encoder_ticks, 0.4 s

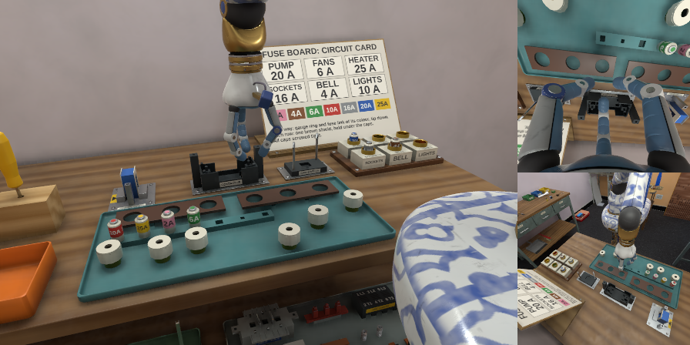R joints -49 42 -28 91 24 53 -55, 502 256 127, -1 0 -100, 39 92 0, 32, tips 0 -24 147, 21 12 147, -21 12 147. Torso joints 579. Base. Camera -110 384 371, 88 -21 -43, -24 -97 -4
1486,2529,1726,3081,2320,2656,1428,32,0,-24,147,21,12,147,-21,12,147,579,0,0,2048

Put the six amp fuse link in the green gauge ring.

1380,2560,1741,3038,2323,2664,1556,32,0,-24,147,21,12,147,-21,12,147,580,0,0,2048
